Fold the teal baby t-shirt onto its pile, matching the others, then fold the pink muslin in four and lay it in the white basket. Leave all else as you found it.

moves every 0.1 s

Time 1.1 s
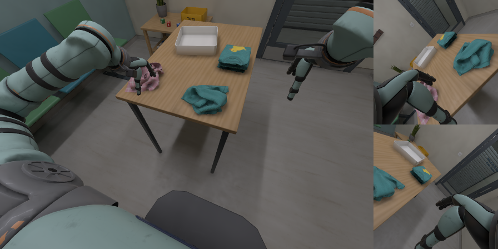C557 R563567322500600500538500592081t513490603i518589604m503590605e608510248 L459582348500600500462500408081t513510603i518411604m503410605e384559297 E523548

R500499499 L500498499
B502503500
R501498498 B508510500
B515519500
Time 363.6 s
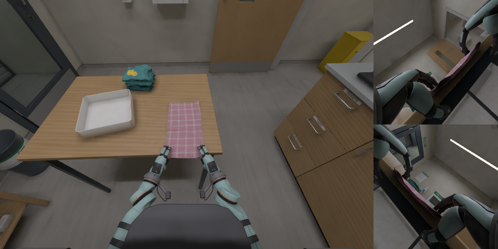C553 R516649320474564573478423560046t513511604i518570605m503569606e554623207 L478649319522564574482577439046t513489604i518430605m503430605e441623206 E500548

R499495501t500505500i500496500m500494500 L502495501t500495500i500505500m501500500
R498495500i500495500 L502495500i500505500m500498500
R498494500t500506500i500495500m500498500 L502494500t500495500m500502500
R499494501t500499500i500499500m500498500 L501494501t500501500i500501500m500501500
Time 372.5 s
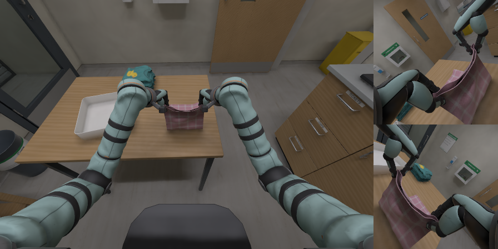C553 R515606353483598510469486594000t513528604i518538604m503536605e567610280 L478606353517598510473515405000t514473604i518462604m504464605e430611278 E500548

R502498485 L502498486 B513500502
R502499485500501500500 L502498485 B514500502
R503499485 L502499485 B514500503
R503499483 L502499484499501500500 B515500503
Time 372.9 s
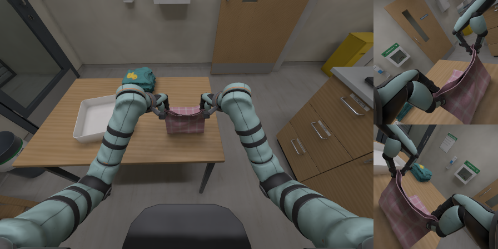C553 R516606346483598510470485594000t513528604i518538604m503536605e567613276 L479606346517598511472515405000t514473604i518462604m504464605e430614274 E500548

R502499482 L503499484 B516500503
R502498483 L503498484 B516500503
R503498484499501500500 L502498484 B515500503
R502499484 L502499484500501500500 B515500503
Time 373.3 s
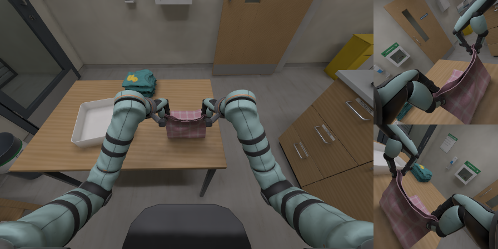C553 R517606340483598510470485594000t513528604i518538604m503536605e568615272 L480606340517598510472515405000t514473604i518462604m504464605e430616272 E500548

R501499484 L502499485 B514500503
R502498486 L502499487 B513500502
R502498487500500500500 L502498488 B511500502
R501499489 L501498489 B510500502
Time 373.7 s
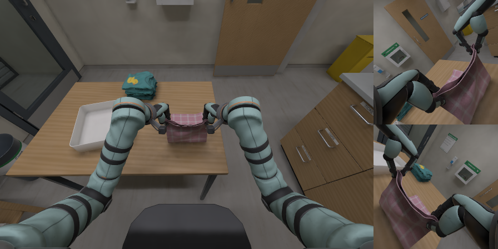C553 R518606333483598510471486595000t513528604i518538604m503536605e568617267 L481606334518598510471515405000t514473604i518462604m504464605e431618268 E500548

R501499490 L501499490500501500500 B508500501
R501498493 L501499493 B506500501
R501498495500501500500 L500498495 B504500501
L500498497
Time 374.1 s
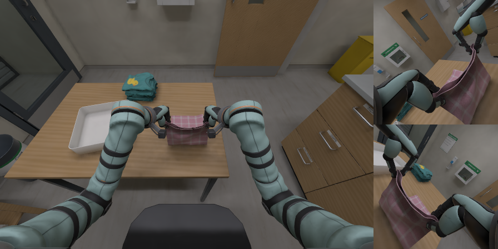C553 R518606331483598510472485595000t513528604i518538604m503536605e568618266 L482606331518598510470515406000t514473604i518462604m504464605e431619266 E500548

hold
hold
hold
R500503505499500500500e509495507 L500503505499500501500e492495507
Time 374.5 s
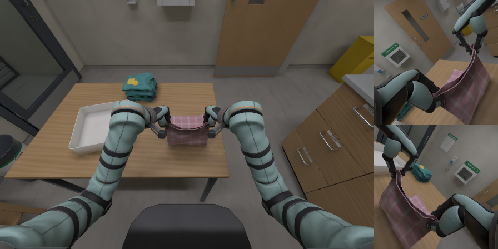C553 R518606331483598510472485595000t513528604i518538604m503536605e568618266 L482606331518598510470515406000t514473604i518462604m504464605e431619266 E500548

R500507511497500499500e516491512 L500507511497500501500e485491513
R501509513497499499500e511492511 L500508514496501501500e489491512
R500508513497499499500e504494508 L501508513497501501500
R500507512497500499500 L501508512497500501500
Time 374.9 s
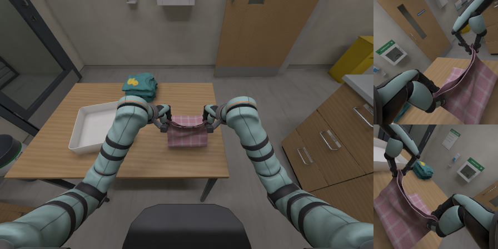C553 R518611336484599505471490595000t513528604i518538604m503536605e572615270 L482610336516599505469510405000t514473604i518462604m504464604e427615271 E500548

R500507511497500499500 L500508512497500501500
R501508512497499499500 L500508512497501501500
R501508512497499499500 L500508512497501502500
R500508512498500499500 L501507512498500501500
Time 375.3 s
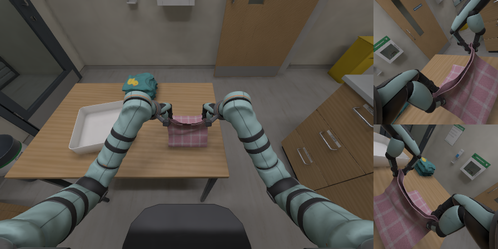C553 R518615342486599500470496595000t513528604i518538604m503536605e572613273 L482615342514599500468504405000t514473604i518462604m504465604e428613274 E500548

R500508511498500499500 L501508511498500501500t503467483
R500508510498500499500 L500508510498500501500
R500508510498500499500 L500508510498501501500
R500508510498499499500 L500508510498501501500
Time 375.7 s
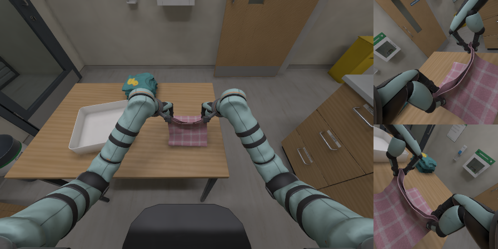C553 R518619347487599497470499595000t513528604i518538604m503536605e571612276 L482619347513599496468500405000t514473604i518462604m504465604e428612277 E500548

R500508511497499499500 L500508511498500501500
R500508511 L500508511498500501500
R500508510498500499500 L500508510497500501500
R500508510498500499500 L500508510
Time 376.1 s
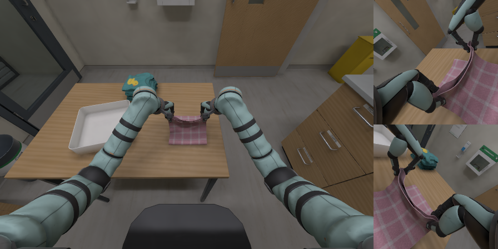C553 R518623352489599492469504595000t513528604i518538604m503536605e570610279 L482624352511599492468496406000t514473604i518462604m504465604e429610280 E500548

R500508510498500500500 L500508510498500501500
R500508510498500499500 L500508510497501501500
R500507510498500499500 L500506510
R500506509497499499500 L500506509498500500500
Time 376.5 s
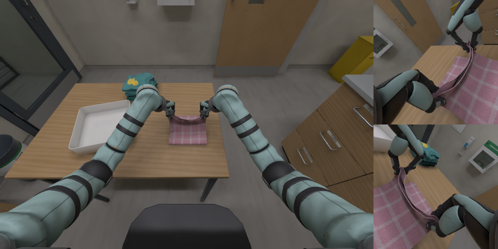C553 R518628357490599489469508595000t513528604i518538604m503536605e569608282 L482628357510599488467492406000t514473604i518462604m504465604e431607283 E500548

R500506509 L500506509497500501500
R500506509498500499500 L500506509498500501500
R500507509497500499500 L500507509498500501500
R500506509 L500507509498500501500
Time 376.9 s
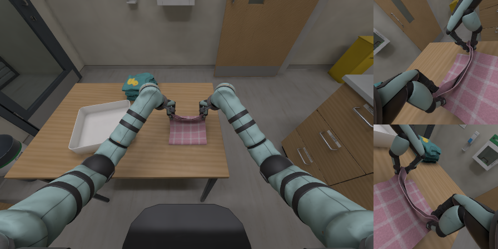C553 R518631361491598484468513594000t513528604i518538604m503536605e567605285 L482631361509598484467487406000t514473604i518462604m504465604e433605286 E500548

R500506508498500499500 L500506508498501501500
R500505507498499499500 L500504507498501501500
R501504506498499499500 L500504506498500501500
R500503505498500499500 L500503505498500501500
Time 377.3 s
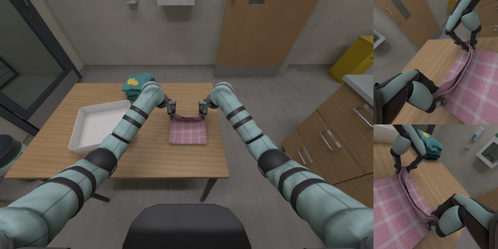C553 R518634364493598480468516593000t513528604i518538604m503536605e565602288 L482634365507598480466483407000t514473604i518462604m504465604e435602289 E500548

R500502505498500500500 L500503505498500501500
R500502505498500500500 L500502505
R500503505498500499500 L500502505498500501500e501491508
R500503505498500499500 L500503505498501501500e500489510
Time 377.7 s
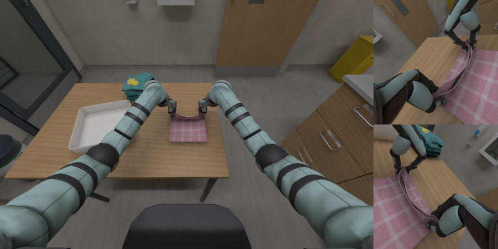C553 R518636367493597477468519593000t513528604i518538604m503536605e563599291 L483636367506597478466481408000t514474604i518462604m504465604e436599292 E500548

R500502505e498491508 L499503505498501500500e500489509
R500501502e500493506 L499500502499500500500
R501499500500500500500
L500498498
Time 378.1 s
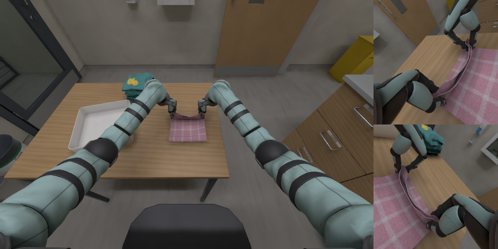C553 R518638369494597476468521592000t513528604i518538604m503536605e563597292 L482637369505597475466478408000t514473604i518462604m504465604e436596294 E500548

hold
L500499499
hold
R500500500499500499500 L500500500
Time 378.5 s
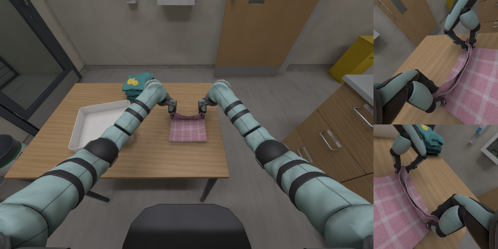C553 R518637369494597476468521592000t513528604i518538604m503536605e563597293 L482638369505597475466478408000t514473604i518462604m504465604e436596294 E500548

R500502501498499499500 L500502502498500501500
R499503503497499499500 L500504503497501501500
R499503504497499499500 L500504504497501501500
R500503503497500499500 L499504504497500501500
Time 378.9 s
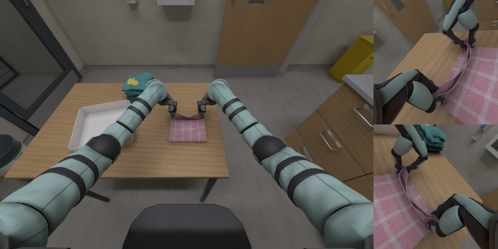C553 R518639370496596471467526591000t513528604i518538604m503536605e560594295 L483640370504596471466474410000t514474604i518462604m504465604e439593296 E500548

R500502502498500499500 L499502502498500501500
R500502501498500499500 L500502500498501501500
R500501500498500499500 L500502500498501501500
R500500500i496478486 L500501500
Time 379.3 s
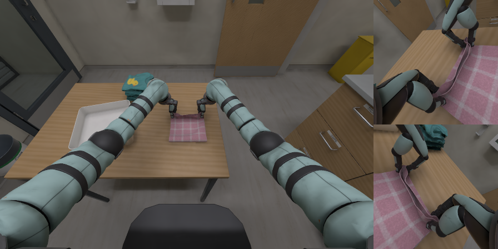C553 R518641371497595468468529590000t513528604i518538604m503536605e558591297 L482642372503595468465471411000t514474604i518462604m504465604e442590298 E500548

R501500499
hold
hold
hold
Rt503530485i497481488m501493494 Lt503469486i497518489m501507495
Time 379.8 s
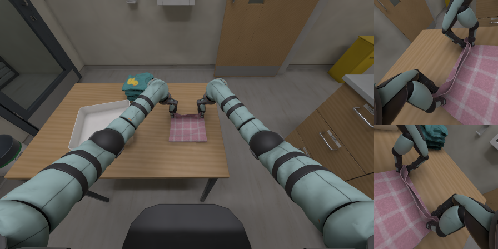C553 R518641371497595468468530590000t513528604i518538604m503536605e558591297 L482642372502595468465470411000t514473604i518462604m504465604e442590298 E500548

Rt501517494i499495497m500504499 Lt501482494i499504497m500495499
Rt500501500i500513502m500516501 Lt499498500i500487502m500486501
R500498499t499493501i500517502m500519501 Lt499505501i500483502m500478503
Rt500490502i499518501m500517501 L500498499t498508501i500482500m500483500
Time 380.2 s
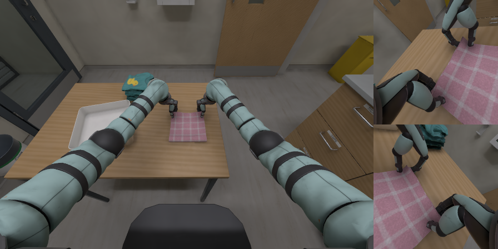C553 R518641372497595468468530590012t513527604i518551606m503552605e558591297 L482642372502595468465470411011t513473604i518449606m504450606e442590298 E500548

Ri500510499m500508500 Li500489500
Rt500497500i500503499 Li500495499m500493499
Lt500501500i500498500
Lm500497501
hold
R500498499
Lm500498502
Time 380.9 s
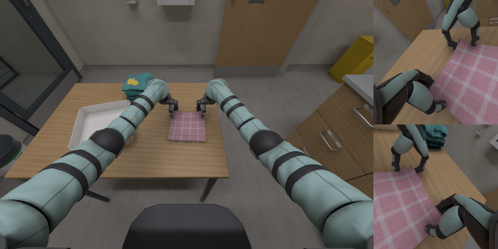C553 R518641372497595468468530590023t513522604i518557605m503557605e557591298 L482642372502595468465471411024t513478604i518442605m504442604e442590299 E500548

R500498500 L500498499
L500498500i500500501
R500498501 L500499501m500498501
R500497501 L499499501i500501500m500499501
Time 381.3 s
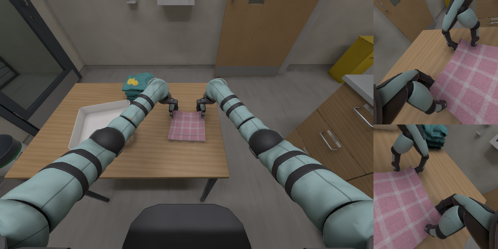C553 R518641372497595468468530590023t513522604i518557605m503557605e557590298 L482642373502595468465470411023t513478604i518442606m504443605e443589299 E500548

R500497501 L499498501i500501500
L500498501
R501498501 L500498502
R501498503 L500498503
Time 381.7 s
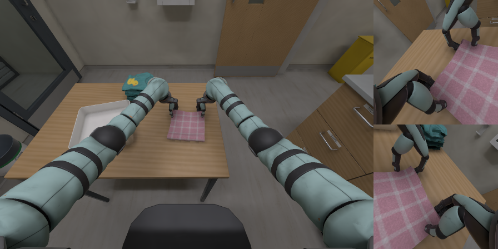C553 R518641373497595468468530590023t513522604i518557605m503557605e556588299 L482641374502595468465470411023t513478604i518443606m504443606e444587300 E500548

R500497504 L500498503
R500497504 L500497504m499498501
R500498504 L500497504
R500497504 L500498504
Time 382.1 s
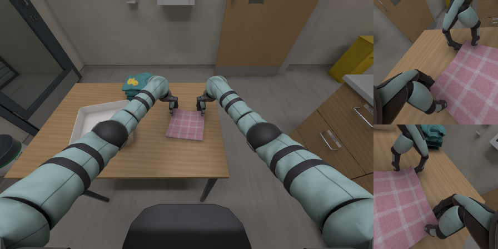C553 R518641376497595468468530590023t513522604i518557605m503557605e554585301 L482641376502595468465470411023t513478604i518443606m503442606e446583302 E500548

R500497504 L500498504m500499500
R500497504 L500497504m500499500
R500496504501500500500 L499496503
R501493504502500501500 L499493503502499500500
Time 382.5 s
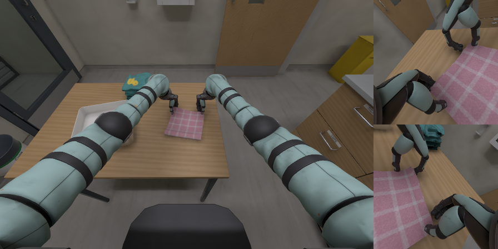C553 R518640379497595468468529590023t513522604i518557605m503557605e551580303 L482641379502595467465470411023t513478604i518443606m503442606e451577304 E500548

R501491505503500501500 L499491504503499499500m500501499
R501491504504500501500 L499491504504500499500
R500488502505501501500 L500488502505500498500
R500482497507501502500 L500482497508499497500
